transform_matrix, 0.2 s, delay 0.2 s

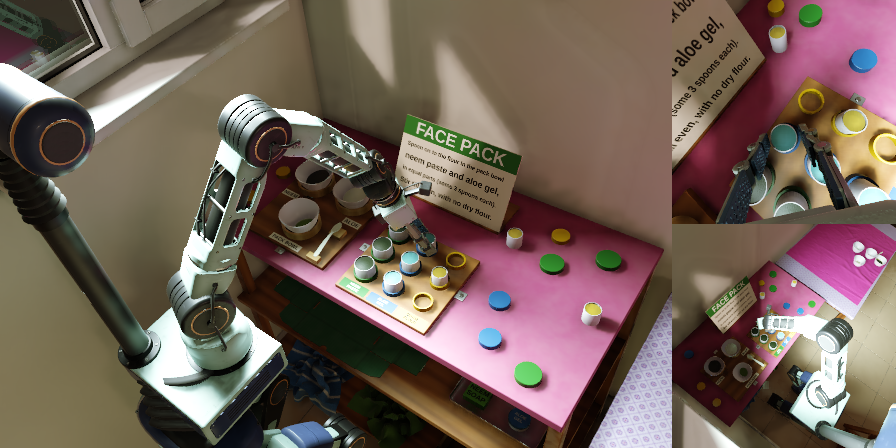R 532 -159 38, 31 -27 -91, -65 -76 1, 51. Base. Camera -272 -727 1146, 47 51 -72, 62 -77 -13
matrix: 0.696 -0.647 0.310 0.532 -0.587 -0.762 -0.272 -0.159 0.413 0.007 -0.911 0.038; gripper: 0.051
base: 0.000 0.000 0.000

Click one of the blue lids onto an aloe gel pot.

matrix: 0.697 -0.646 0.311 0.532 -0.586 -0.763 -0.273 -0.158 0.414 0.008 -0.910 0.051
